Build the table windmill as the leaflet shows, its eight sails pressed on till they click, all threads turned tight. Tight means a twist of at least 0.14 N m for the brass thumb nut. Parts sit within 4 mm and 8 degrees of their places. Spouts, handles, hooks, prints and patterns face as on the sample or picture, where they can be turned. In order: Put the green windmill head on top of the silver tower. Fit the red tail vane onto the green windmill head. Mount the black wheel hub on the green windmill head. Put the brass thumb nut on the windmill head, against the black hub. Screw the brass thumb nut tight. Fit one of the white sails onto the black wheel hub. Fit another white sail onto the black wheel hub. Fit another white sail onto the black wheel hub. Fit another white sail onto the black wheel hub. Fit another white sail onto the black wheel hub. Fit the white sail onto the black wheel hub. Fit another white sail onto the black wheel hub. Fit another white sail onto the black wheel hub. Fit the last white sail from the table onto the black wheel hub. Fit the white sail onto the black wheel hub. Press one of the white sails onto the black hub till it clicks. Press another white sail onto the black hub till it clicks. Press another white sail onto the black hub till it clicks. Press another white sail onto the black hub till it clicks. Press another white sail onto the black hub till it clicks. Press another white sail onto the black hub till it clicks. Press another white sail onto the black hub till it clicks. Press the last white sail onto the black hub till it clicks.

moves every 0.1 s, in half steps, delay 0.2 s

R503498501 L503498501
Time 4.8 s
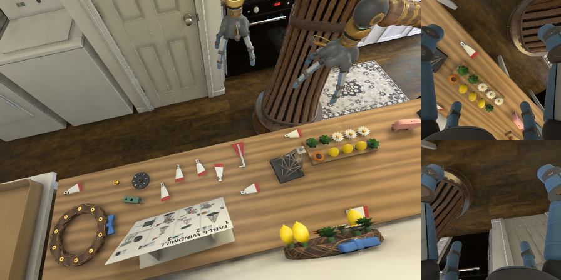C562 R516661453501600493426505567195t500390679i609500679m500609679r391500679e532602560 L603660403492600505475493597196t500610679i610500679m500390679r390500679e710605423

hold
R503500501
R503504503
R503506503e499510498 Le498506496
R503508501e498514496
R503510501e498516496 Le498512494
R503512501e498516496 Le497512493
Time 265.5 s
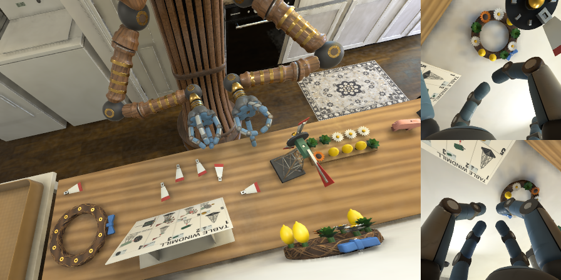C562 R483678342527501404593474525032t500474678i527500679m500526679r473500679e361687399 L535669345534505406594498534013t500516663i646500657m500484663r354500658e612648425

R486502497
hold
R501498502
hold
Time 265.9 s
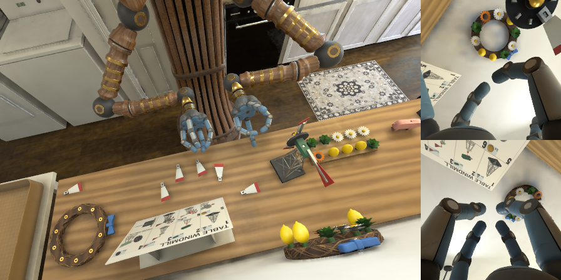C562 R474680339527503404593473525032t500474678i527500679m500526679r473500679e352682401 L535669345534505406594498534013t500516663i646500657m500484663r354500658e612648425

hold
Rt500495502i506500503m500504501r494500502
Rt500475507i533500508m500524506r468500508
Rt500446508i577500502m500554507r422500502
Rt500434501i598500485m500571500r402500486
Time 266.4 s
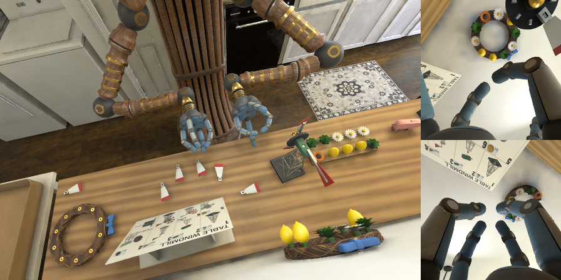C562 R474680339527503404593473525033t500473679i528500679m500527679r473500679e352682401 L535669345534505406594498534013t500516663i646500657m500484663r354500658e612648425

Rt500443493i586500471m500561493r413500471
Rt500466492
hold
Ri508500493r493500494
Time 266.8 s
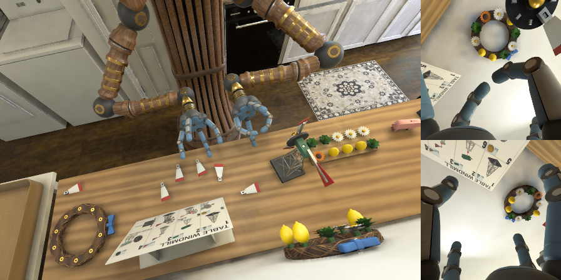C562 R474680339527503404593473525169t500405684i623500674m500594684r376500674e352682401 L535669345534505406594498534013t500516663i646500657m500484663r354500658e612648425

hold
Ri502500499
R476504495506500500500t500510500m500494500r499500499
R436514481516500498500t500513500m500488500
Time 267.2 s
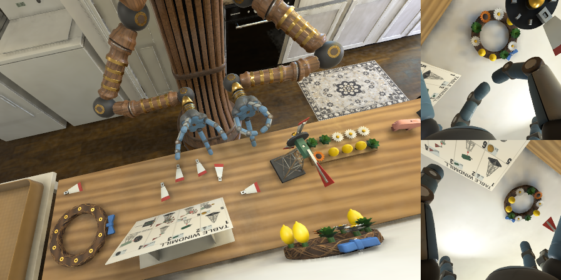C562 R474680339527503404593473525195t500390679i645500658m500609679r355500658e352682401 L535669345534505406594498534013t500516663i646500657m500484663r354500658e612648425

R407518473524500497500t500511499m500488500
R397520470530502494500t500508500m500488500
R397518470533504495500t500506500m500488500e411424536
R400518471533504495500t500505500m500488500e416412532
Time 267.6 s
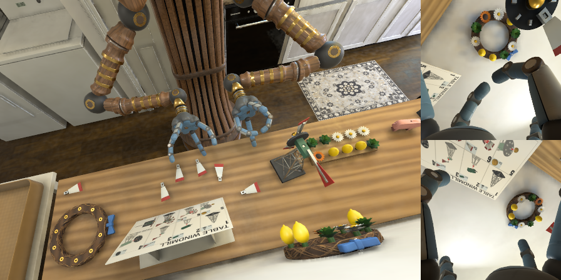C562 R463683335527513405593469521177t500402679i646500657m500598679r355500659e340675406 L535669345534505406594498534013t500516663i646500657m500484663r354500658e612648425

R401516473535504495500t500505500m500488500e424408535
R399516474535506497500t500507500m500488500e430406535
R398514477535506497500t500508500m500488500e437396532
R396514477533506497500t500508500m500488500e446386526
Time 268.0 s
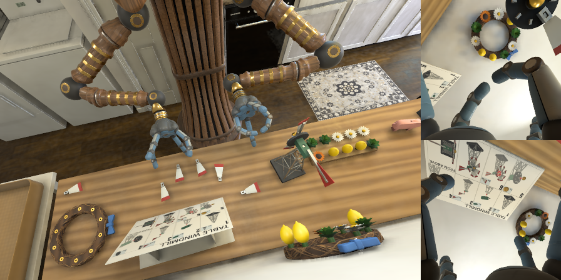C562 R440689328525535410591460510155t500409679i646500658m500584679r355500659e321658415 L535669345534505406594498534013t500516663i646500657m500484663r354500658e612648425

R397514479533508497500t500508500m500488500
R397514481535508497500t500508500m500488500
R398512483536508498500t500509500m500488500
R397510486534510499500t500509500m500488500
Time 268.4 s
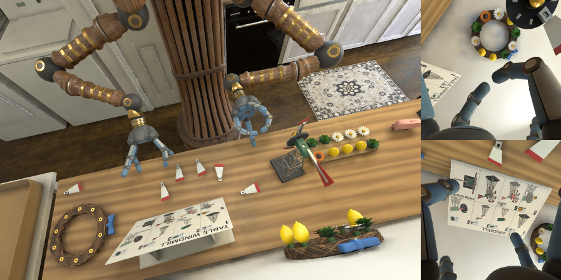C562 R417693323522556420590457494131t500419679i646500658m500570679r356500659e309635423 L535669345534505406594498534013t500516663i646500657m500484663r354500658e612648425

R396510488532510500500t500509500m500488500e498366496
R394508489533510502500t500511500m500488500e510362487
R396506488535512501500t500512500m500488497e521368478
R400506489533512502500t500512500m500488493e531382470
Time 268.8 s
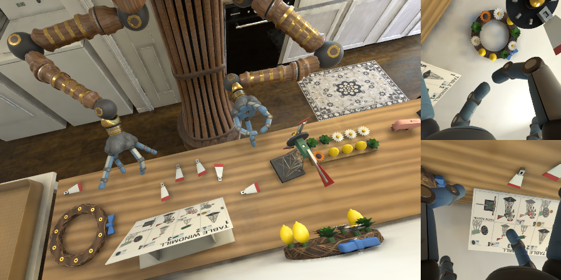C562 R394697320518574436588459477106t500430679i646500658m500556679r356500659e305607426 L535669345534505406594497534013t500516663i646500657m500484663r354500658e612648425

R400504487531514502500t500512500m500489490e528416474
R396506488533514502500t500513500m500489487e515466483
R396506488533514502500t500513495m500488490e510494481
R398506487532514504500t500513490m500489495e510508472
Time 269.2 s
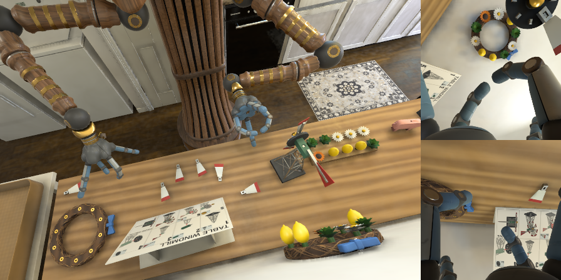C562 R371699317512588454586467460075t500445679i646500658m500540672r356500659e309583423 L535669345534505406594498534013t500516663i646500657m500484663r354500658e612648425

R398506487533514506500t500511487m500490499e512514465
R397504486533514506500t500511489m500494500e515520457
R399504485531514507500t500510493m500494499e517526452
R400504487526514507500t500508497e517530452
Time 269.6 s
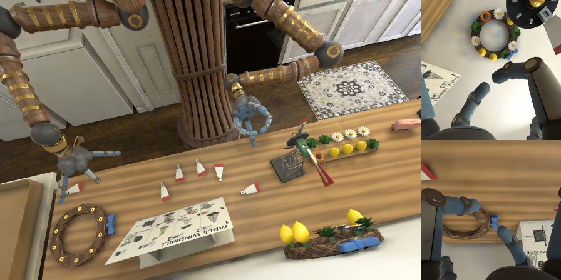C562 R347701315507597476581480445045t500462670i646500658m500527663r356500659e311584419 L535669345534505406594497534013t500516663i646500657m500484663r354500658e612648425

R398506487522512506500t500505499m500497500e517534452
R395508486516508507500t500504500e516534459
R395510486511506506500t500504500e512542467
R398514487t500506500e508548473
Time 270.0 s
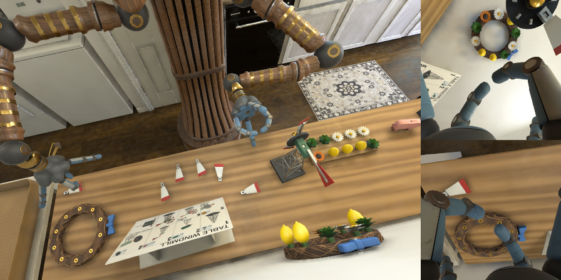C562 R324702311503600495576495435029t500473663i646500658m500522663r356500659e314589411 L535669345534505406594498534013t500516663i646500657m500484663r354500658e612648426

R405522489t500502499i499500500m500496498r499500499e508550477
R419532492t500501500i500500499m500499500e509554475
R442534495t500501500i501500499r498500498e511546478
R470530499
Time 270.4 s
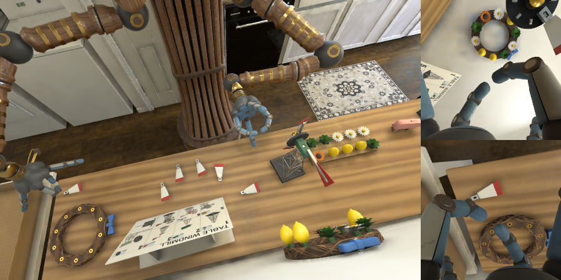C562 R302705308501600500574499433022t500478663i645500658m500521663r356500659e315599405 L535669345534505406594498534013t500516663i646500657m500484663r354500658e612648426

R490520502m500501500
R501508502i499500501r497500497
hold
hold
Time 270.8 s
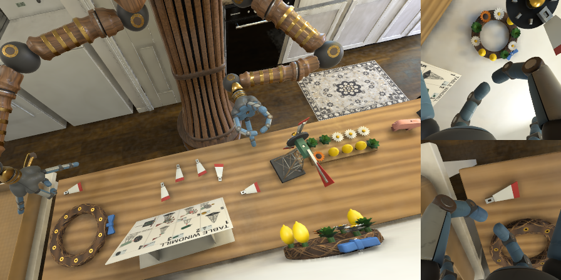C562 R293712307501600500574500433021t500479663i647500657m500520663r356500660e316606403 L535669345534505406594498534013t500516663i646500657m500484663r354500658e612648426

R502498504
hold
hold
R503496503
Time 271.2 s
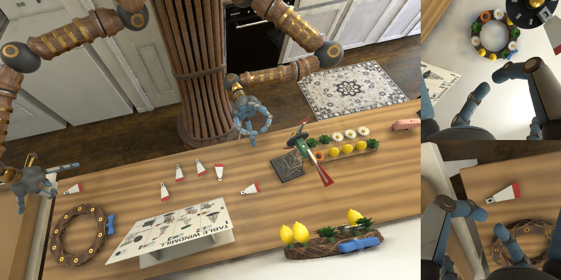C562 R293712307500600500574500433021t500479663i646500657m500520663r356500660e316606403 L535669345534505406594498534013t500516663i646500657m500484663r354500658e612648426

hold
R503496503
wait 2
R502512504
R503530503
R503556501
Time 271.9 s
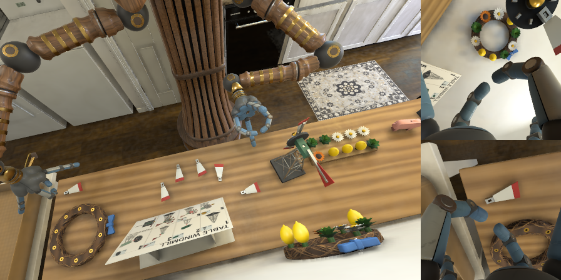C562 R293712307500600500574500433021t500479663i646500657m500520663r356500660e316606403 L535669345534505406594498534013t500516663i646500657m500484663r354500658e612648426

R500574500e517554478
R503576501e519550477
R503562501498500501500
R503542501
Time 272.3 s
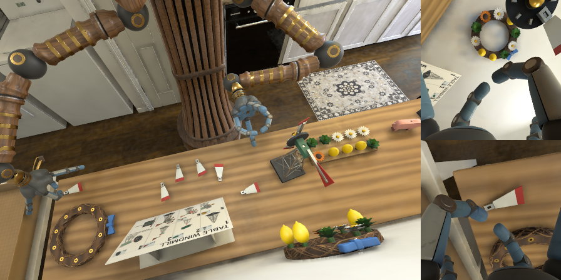C562 R293724307500600500574500433021t500479663i646500657m500520663r356500660e318614401 L535669345534505406594498534013t500516663i646500657m500484663r354500658e612648426

R500522504
R502508504
hold
hold
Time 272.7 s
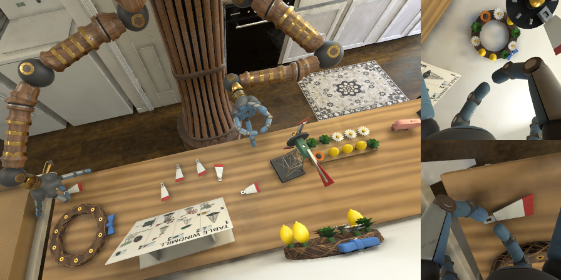C562 R293735307500600500574500433021t500479663i646500657m500520663r356500660e319621399 L535669345534505406594498534013t500516663i646500657m500484663r354500658e612648426

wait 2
R502498504t500503500m500497500r498500498
Rt500505500m500495500
Rt500505500
Rt500505500m500495500r497500497
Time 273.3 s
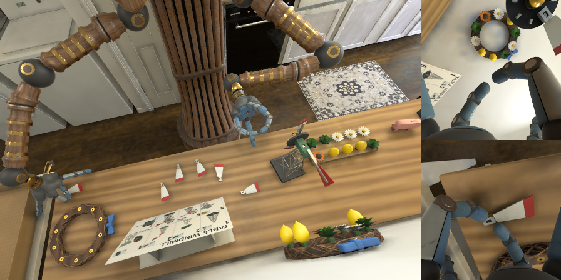C562 R293735307500600500574500433019t500481663i646500657m500519663r357500660e319621399 L535669345534505406594498534013t500516663i646500657m500484663r354500658e612648426

Rt500505500m500495500
Rt500501499m500498499
Rt500503497i496500503m499495496r498500498
Rt500503496i493500506m499493494r503500502
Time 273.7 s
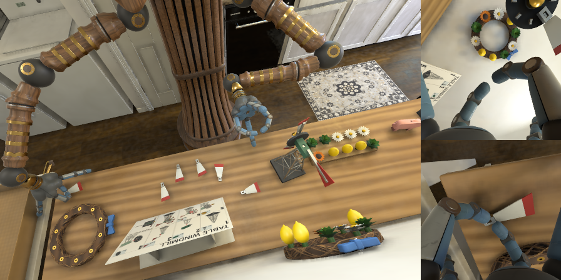C562 R293735307500600500574500433010t500485664i646500657m501515664r358500661e319621399 L535669345534505406594498534013t500516663i646500657m500484663r354500658e612648426

Ri492500506m499495496r506500505
Rt500502498i492500506m499497498r506500505
Rt500502499i492500506
Ri492500505
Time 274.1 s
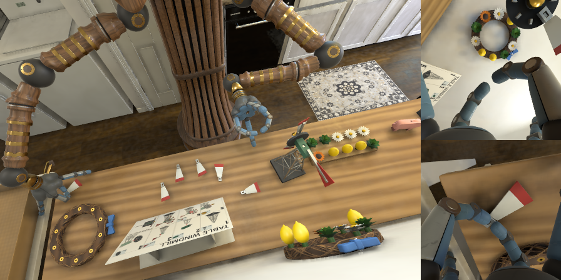C562 R293735307500600500574500433007t500486662i639500663m500513662r365500667e319621399 L535669345534505406594498534013t500516663i646500657m500484663r354500658e612648426

Ri492500505
Ri502500498m500497499r498500498
Ri502500498
hold
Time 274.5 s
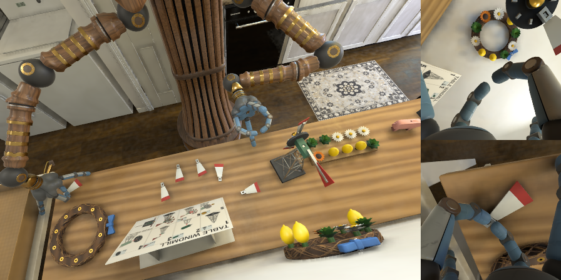C562 R293735307500600500574500433007t500486662i629500669m500513662r366500668e319621399 L535669345534505406594498534013t500516663i646500657m500484663r354500658e612648426

Ri502500498
Rr498500498
hold
Ri502500498
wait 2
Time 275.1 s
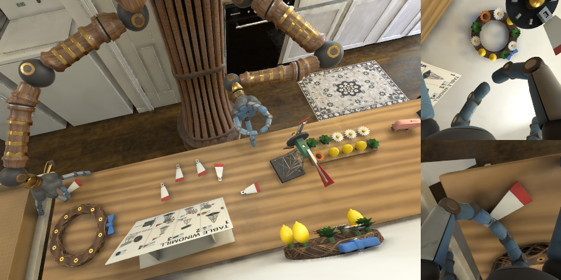C562 R294735307500600500574500433007t500486662i634500666m500513662r364500665e319621399 L535669345534505406594498534013t500516663i646500657m500484663r354500658e612648426

hold
R501490502
R501478502
R501460502
R502444504e496470500
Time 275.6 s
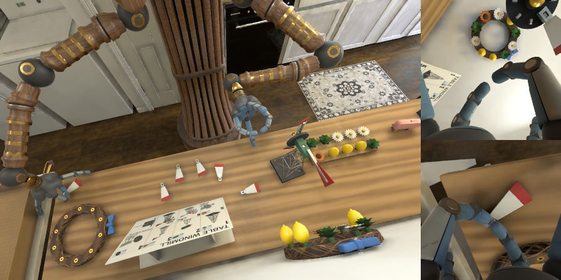C562 R293734307500600500574500433007t500486662i635500664m500513662r363500665e319621399 L535669345534505406594497534013t500516663i646500657m500484663r354500658e612648426

R506428504e494456502
R512420504e493448505
R533426508
R553438513
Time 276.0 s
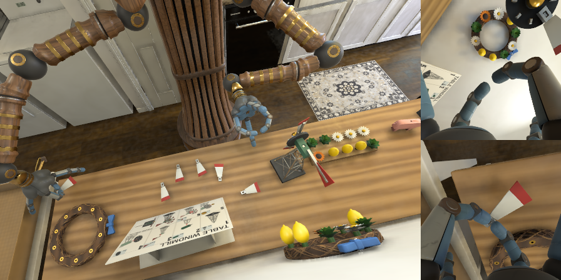C562 R294722307500600500574500433007t500486662i635500664m500513662r363500665e317613401 L535669345534505406594497534013t500516663i646500657m500484663r354500658e612648426

R557454514
R551466514e500468504
R536478509e504478498
R522486506
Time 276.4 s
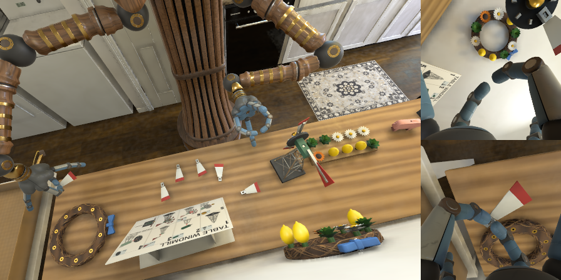C562 R304710309499600499574500433007t500486662i635500664m500513662r363500665e314601406 L535669345535505406594498534013t500516663i646500657m500484663r354500658e612648426

R510494504
hold
hold
B499503500
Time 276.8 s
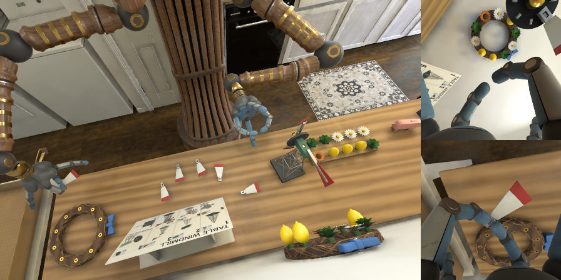C562 R308708310500600500574500433007t500486662i635500664m500513662r363500665e314597407 L535669345534505406594498534013t500516663i646500657m500484663r354500658e612648426

B497512500
B494525499
R509490505 B492538499
B489548499
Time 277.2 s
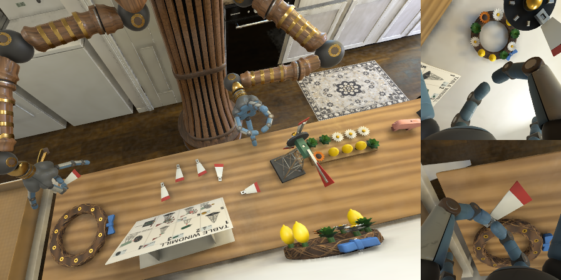C562 R310709311501600500574500433007t500486662i635500664m500513662r363500665e316597408 L537669346535505406594497534013t500516663i646500657m500484663r354500658e614648427

B487555499
B486559499
B486560499
B487557499
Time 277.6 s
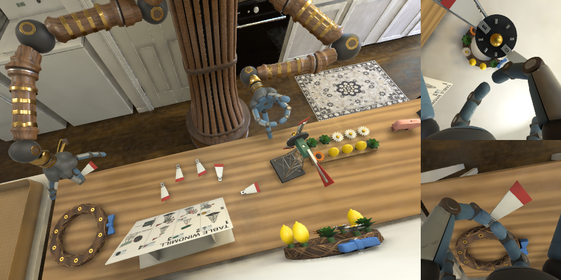C562 R331707321500600500574500433007t500486662i635500664m500513662r363500665e334596417 L558669356534505406594498534013t500516663i646500657m500484663r354500658e633648435

B488552499
B490544500
B492533500
B495521500
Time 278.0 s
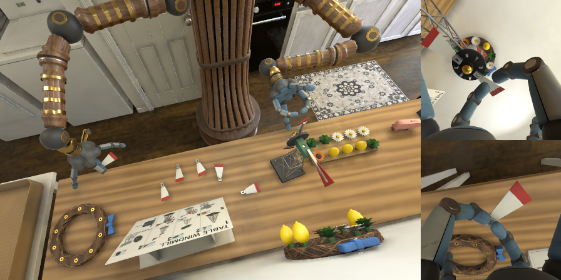C562 R353708332500600500574500432007t500486662i635500664m500513662r363500665e357597428 L580669366534505406594498534013t500516663i646500657m500484663r354500658e655648445

hold
hold
hold
hold
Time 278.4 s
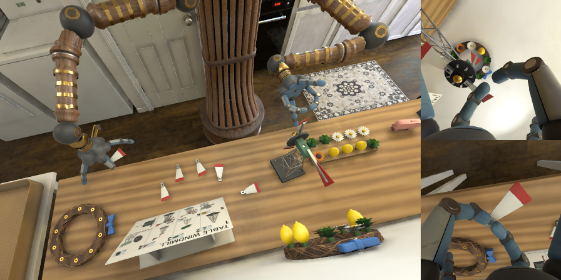C562 R361707336500600500574500432007t500486662i635500664m500513662r363500665e367597433 L588669370534505406594498534013t500516663i646500657m500484663r354500658e665648449

hold
hold
hold
hold
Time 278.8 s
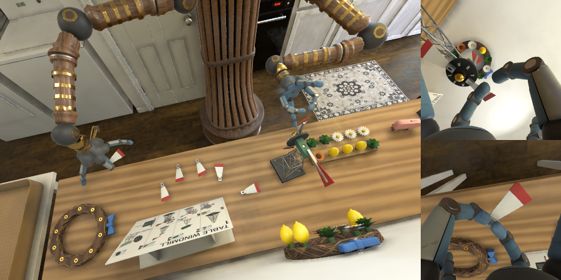C562 R360708335500600500574500432007t500486662i635500664m500513662r363500665e366597433 L586669369534505406594498534013t500516663i646500657m500484663r354500658e664648449

hold
hold
L510492498503500501500e507504512
L519486492505500502500e517506526
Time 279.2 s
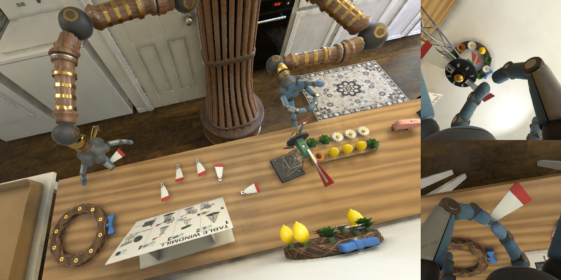C562 R360708335500600500574500432007t500486662i635500664m500513662r363500665e367597433 L587669369534505406594497534013t500516663i646500657m500484663r354500658e664648449

L523480488513502506500e524508538
L527476487523504508500e528494538
L532472487531504511500e535474533
L534468488533506512500e536458531
